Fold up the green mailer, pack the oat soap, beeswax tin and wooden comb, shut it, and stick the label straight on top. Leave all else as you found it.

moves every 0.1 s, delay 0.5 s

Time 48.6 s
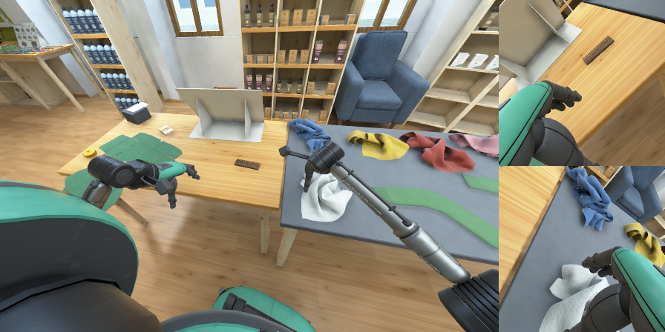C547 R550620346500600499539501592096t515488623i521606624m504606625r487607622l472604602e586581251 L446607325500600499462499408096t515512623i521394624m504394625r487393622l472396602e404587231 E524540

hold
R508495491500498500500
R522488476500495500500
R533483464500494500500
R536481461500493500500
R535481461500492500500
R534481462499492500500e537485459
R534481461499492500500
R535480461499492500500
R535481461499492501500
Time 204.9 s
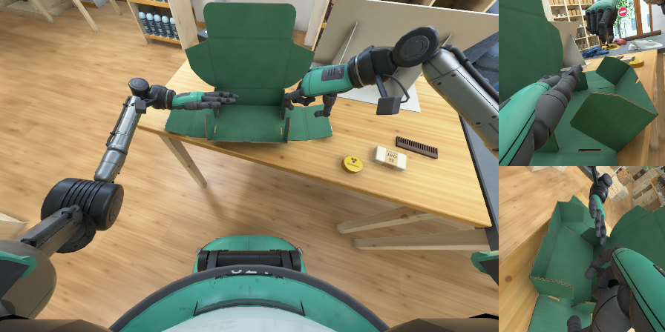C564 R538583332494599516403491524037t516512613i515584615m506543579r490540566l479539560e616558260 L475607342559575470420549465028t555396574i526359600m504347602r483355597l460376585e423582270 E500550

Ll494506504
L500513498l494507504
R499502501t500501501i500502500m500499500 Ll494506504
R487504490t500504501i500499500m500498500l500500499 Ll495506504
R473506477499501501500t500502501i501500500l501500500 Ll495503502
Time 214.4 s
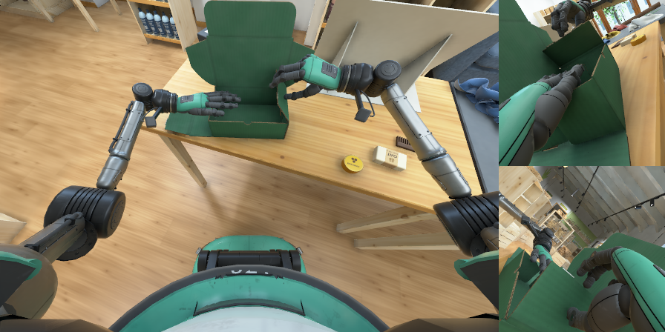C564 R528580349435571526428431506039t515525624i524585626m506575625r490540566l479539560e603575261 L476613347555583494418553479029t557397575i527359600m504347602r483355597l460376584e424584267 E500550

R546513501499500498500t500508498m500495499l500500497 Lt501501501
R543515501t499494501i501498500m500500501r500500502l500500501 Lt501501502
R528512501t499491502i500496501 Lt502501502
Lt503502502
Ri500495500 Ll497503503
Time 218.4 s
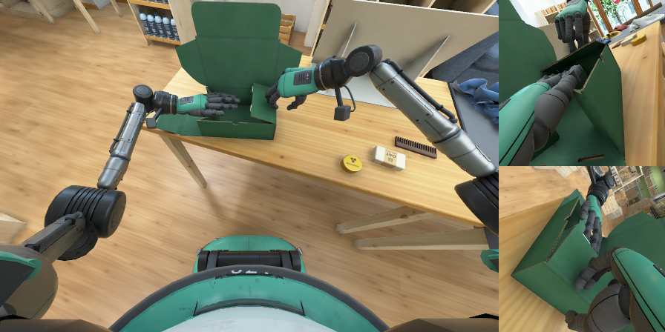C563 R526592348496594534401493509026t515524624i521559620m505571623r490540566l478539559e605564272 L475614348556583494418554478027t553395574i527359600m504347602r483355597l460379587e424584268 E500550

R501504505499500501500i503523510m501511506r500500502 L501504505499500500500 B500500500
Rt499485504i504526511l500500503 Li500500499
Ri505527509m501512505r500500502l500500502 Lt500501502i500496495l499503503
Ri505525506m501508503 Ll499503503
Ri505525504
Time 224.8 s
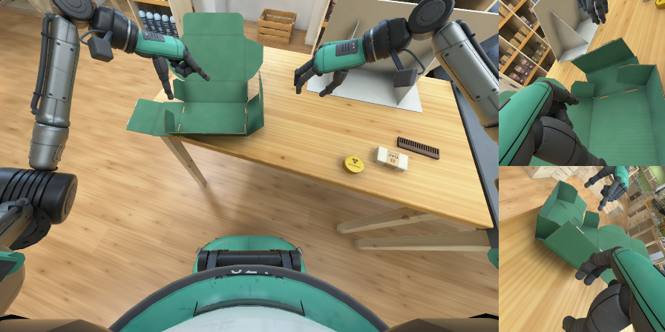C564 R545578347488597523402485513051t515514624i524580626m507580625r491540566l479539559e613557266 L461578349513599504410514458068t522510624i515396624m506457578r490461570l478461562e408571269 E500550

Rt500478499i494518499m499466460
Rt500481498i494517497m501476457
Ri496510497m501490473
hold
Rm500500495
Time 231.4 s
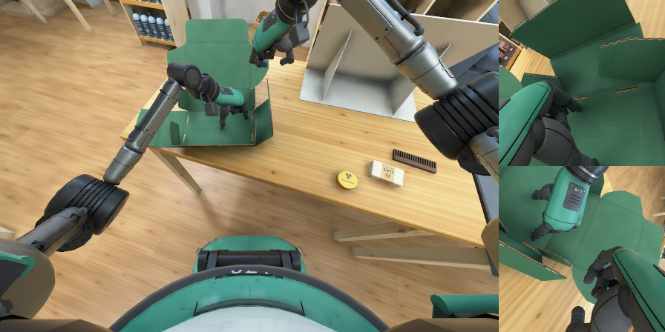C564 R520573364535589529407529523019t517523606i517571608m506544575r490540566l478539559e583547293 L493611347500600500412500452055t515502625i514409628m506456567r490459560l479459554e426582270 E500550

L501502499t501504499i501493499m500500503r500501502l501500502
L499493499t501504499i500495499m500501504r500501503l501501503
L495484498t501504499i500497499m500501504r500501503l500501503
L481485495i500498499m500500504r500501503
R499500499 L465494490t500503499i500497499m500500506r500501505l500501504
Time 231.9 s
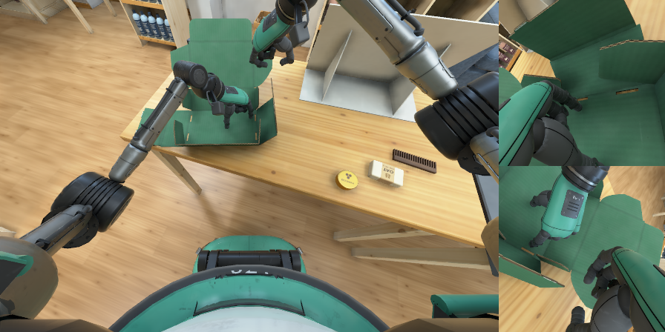C564 R520573364535589529407529523019t517523606i517571608m506544575r490540566l478539559e583547293 L494611347500600500412500452054t514500626i515408627m506456564r490458558l478459552e427582270 E500550

R491507499 L455501487
R489509499 L469501492r500500502
R493506500 L487501497r500500501
hold
hold
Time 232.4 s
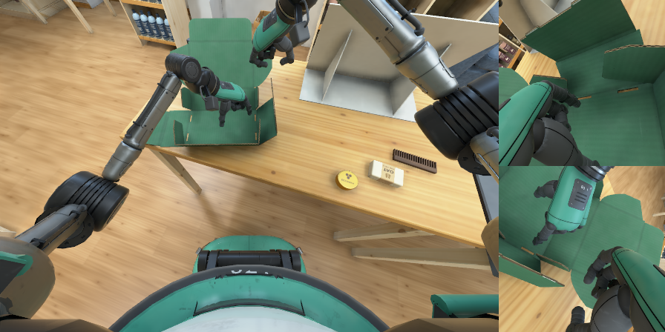C564 R520573364535589529407529523019t517523606i517571608m506544575r490540566l478539559e583547293 L490607346500600500412500452061t515505625i515402626m506456570r490459562l478460556e425581270 E500550

hold
hold
R497501499 L495500499
R495503498 L490500498
R493504498 L487500497500499500500
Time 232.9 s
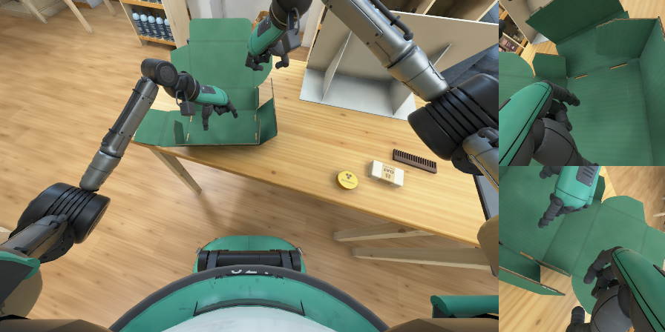C564 R517575364535589529407529523020t517523606i517571608m506544575r490540566l478539559e581548293 L480607343500600500412500452064t515507624i515399625m506457574r490460566l478461559e417581264 E500550

R492505498501499500500 L487501496
R486511498 L486506496
R479518499 L486511496
R474522499 L490516497
R475520499500499500500 L496517499
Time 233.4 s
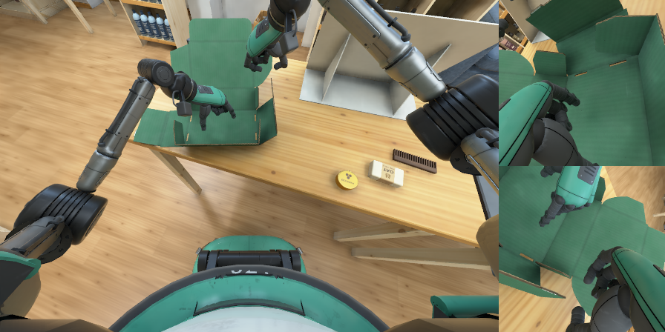C564 R516576363535589529407529523020t517523606i517571608m506544575r490540566l478539559e581548293 L477607343500600500412500452064t515507624i515399625m506457574r490460566l478461559e416581264 E500550

R484513499 L499512500
hold
Lt500499501
hold
hold
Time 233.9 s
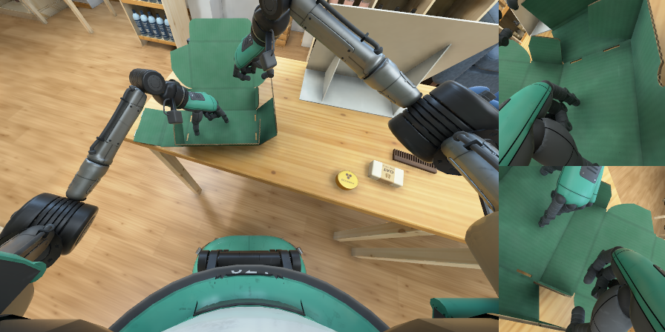C564 R507583363535589529407529522020t517523606i517571608m506544575r490540566l478539559e576550294 L472611341500600500413500451064t515507624i515399625m506457574r490460566l478461559e412582260 E500550

hold
hold
R500500502
hold
R500500502
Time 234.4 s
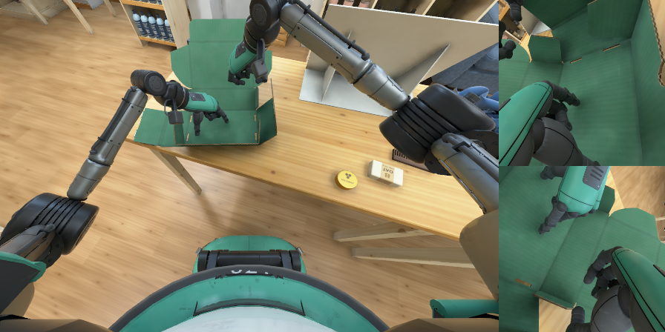C564 R504586363534589530407529522020t517523606i517571608m506544575r490540566l478539559e573552295 L471612342500600500413500451065t515508624i515399625m506457574r490460566l478461559e412582260 E500550

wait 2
L499512499
L499514499i500501500
L498516499i500502500
L498518499t501499500i501503501
Lt501498500i501504501
L498519499499500500500i501505502
Li501505502
Lt500496501i500506501
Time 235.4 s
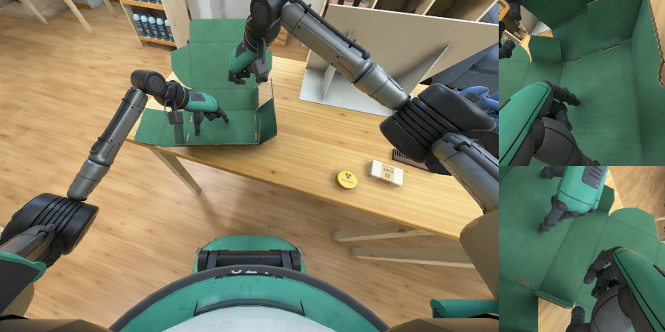C564 R504585363534589530407529522020t517523606i517571608m506544575r490540566l478539559e573552295 L472612342500600500413500451065t515508624i515400625m506457574r490460566l478461559e412582260 E500550

Li500506501
Lt500495502i500505501
Lt501494502
R500502503 L497520498t501493502
R505509505 Li501506501
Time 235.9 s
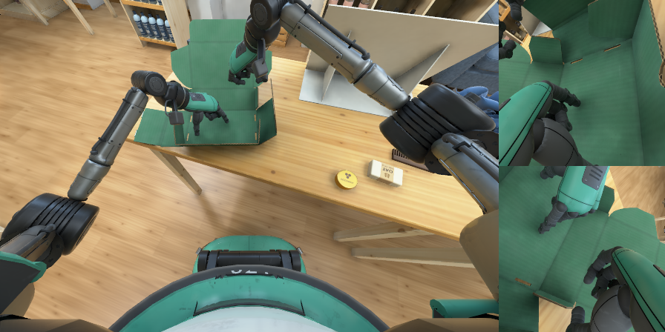C564 R504585363534589530407529522020t517523606i517571608m506544575r490540566l478539559e573552295 L472612342500600501413501451066t515510623i515401626m506457574r490460566l478461559e412582261 E500550

R509517506 Lt501493502
R510522508 L497520499t501493502
R507522508 Lt501492502
R504522508 Li500507502
R501520508 Li500508502
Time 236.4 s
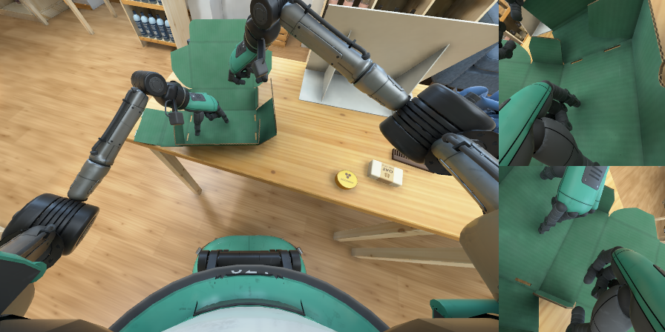C564 R504586363534589530407529522020t517523606i517571608m506544575r490540566l478539559e573552295 L472612342500600501413501451066t515510624i515401626m506457574r490460566l478461559e412582260 E500550

R499513506 Lt501491502i500509502
R499507504
hold
Rt500502500i500498500 Lt501490502
Rt500503499i500497499m500500499r500500499
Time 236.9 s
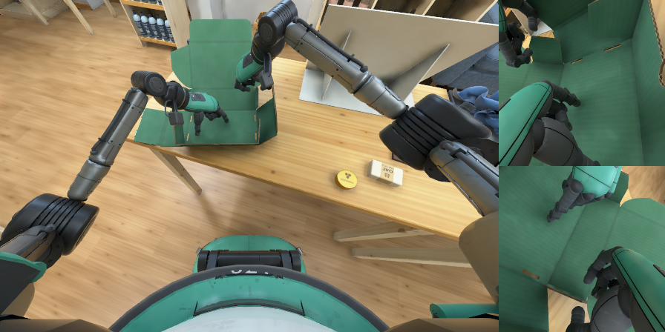C564 R508595366534589530407529522020t517523606i517571608m506544575r490540566l478539559e574555294 L472612342500600501413501451066t515509624i515401625m506457574r490460566l478461559e412582260 E500550

Rt500502500i500498500r499500500 Lt501489502
R499501502t501503499i501497499r500500499
Rt501507498i501493497m500500497r500500497l501500497
Rt500502500i500498500m500500501r500500501l501500500 Lt501488503
Rt500504499i500495499m500500499r500500499l501500500
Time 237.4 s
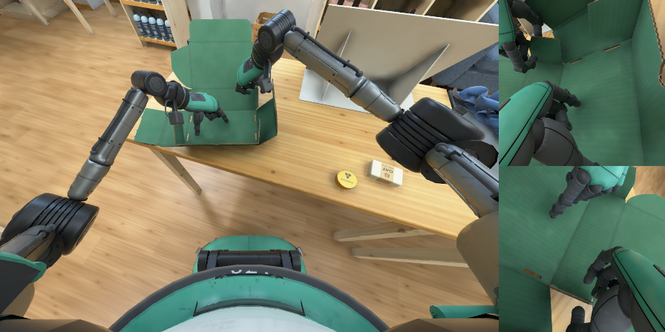C564 R508598367534589530407529522018t517523606i517570608m506544575r490540566l478539559e574556293 L472612342500600501413501451066t515510624i515401626m506457574r490460566l478461559e412582261 E500550

Rt500498502i500502502m500500502r500500502l500500502 Lt501487503
Rt500501500i500497500m500501500r500501500l500500501
Rt501506498i501493498m500500498r500500498l500500498
R498502502t500501500i500499500m500500501r500500501l500499500 Lt500487503
Rt501505499i501496499m500500499r500500499l500500499
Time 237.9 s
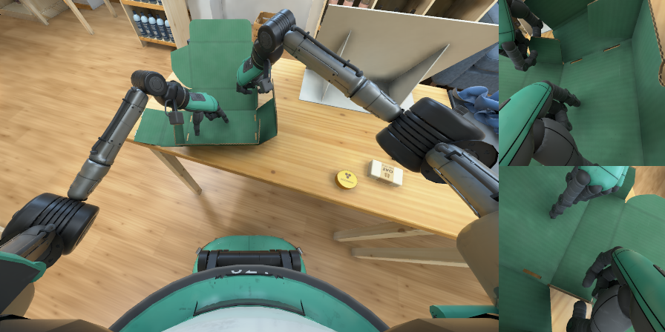C564 R508598367534589530407529522010t517529605i518565606m506543573r490540565l479539558e574556293 L472612342500600501413501451066t515509624i515401626m506457574r490460566l478461559e412582261 E500550

Rt500499502i500501502m500500502r500500502l500500502 Lt500486503
Rt500500501i500499501l500500501 Lt501486502
Rt500503499i500496499m500500499r500500499l500500499 Li500510502
Rt500502500i499500500m500500501r499500500l501500500
Rt501506498i501495498m500500499r500500499l501500499 Lt501485502
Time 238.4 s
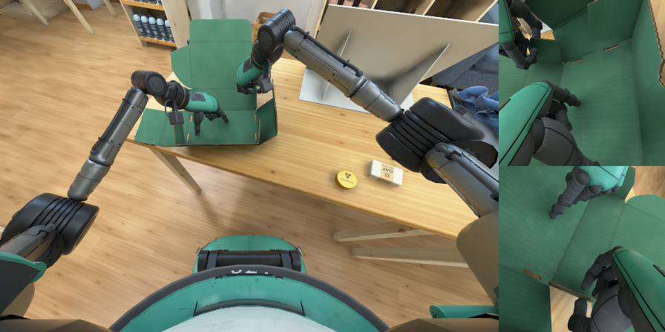C564 R508597367534589530407528522005t518532605i518561606m506543573r490540565l479539558e574556293 L472612342500600501413501451065t515509624i515401626m506457574r490460566l478461559e412582261 E500550

Rt501510496i502491496m500500497r500500497l501501498
R499502503t501510495i502490495m500500497l501500497
Rt501513493i502488493m500500497 Lt501484503
Rt501510495i501491495m500500497r500500497l500500498
Ri501490495m500500497l500500498 Li500511502
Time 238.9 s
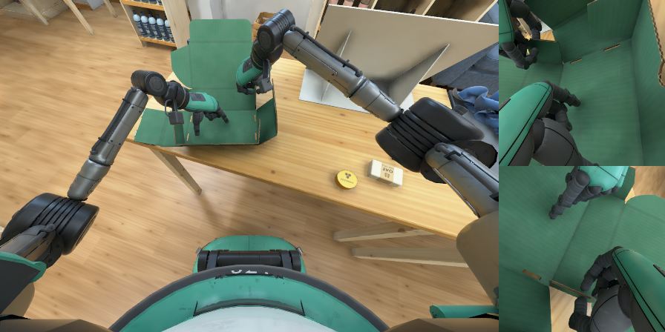C564 R508597367534589530407529522002t518534605i518559607m506543573r490540565l479539559e573556293 L472612342500600501413500451066t515509624i515400626m506457574r490460566l478461559e412582261 E500550

R500502502t502514492i503485492m500500497r500500497l500500498 Lt501483503
Rt502515490i503484490m500500497r500500497l500501498
Rt503517489i504482489m500500497l500501498
R500502503m500500497r500501498l500501498 Lt501483503i500512502
Rm500501498r500501498l500501498
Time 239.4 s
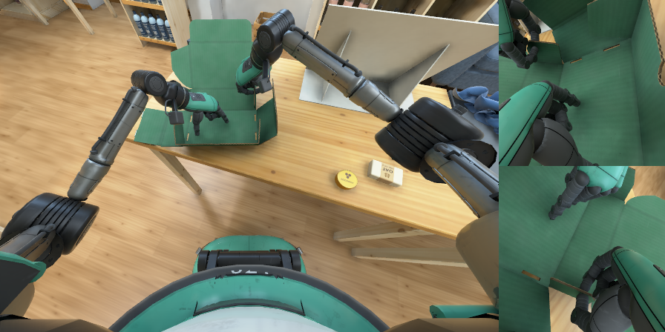C564 R507598367534589530407528521000t518540604i519556606m506543569r490540561l479539555e573556293 L472612342500600501413500451065t515509624i515400625m506457574r490460566l478461559e412582261 E500550

Li501513503
Lt501482504
Rm500501499r499501499l500501499 Li501514503
hold
R501503500500501499500 Li500513502
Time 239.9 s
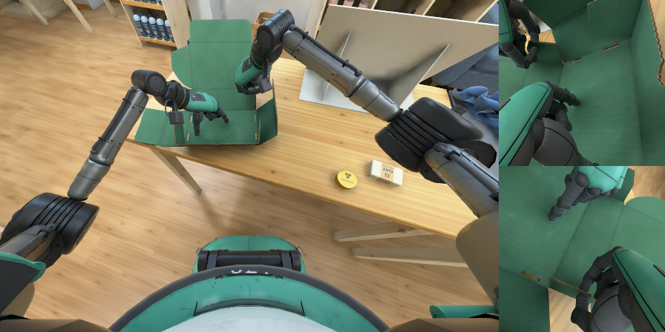C564 R507597367534589530406528521000t518540605i519555606m506543564r490541558l479540552e573556293 L472612342500600501413500451065t515508624i515400625m506457574r490460566l478461559e412582261 E500550

R502504491r500502499
R502506480501502498500 Lt501483503i500512502
R502510474502502498500
R502513473502501498500 Lt501484502
R502516478501501499500e515507491
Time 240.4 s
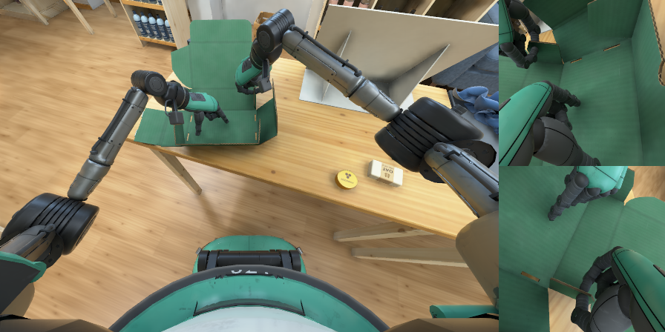C564 R507597367534589530406528521000t518540605i519555607m506545563r490542556l478542551e573556293 L472612342500600501413501451064t515507624i515400626m506457574r490460566l478461559e412582261 E500550

R501517483501501499500t501518487 Lt501484502
R501516488
R501516491
R501512496499500499500
Rt501519486i503484492 Lt501483503i500513503
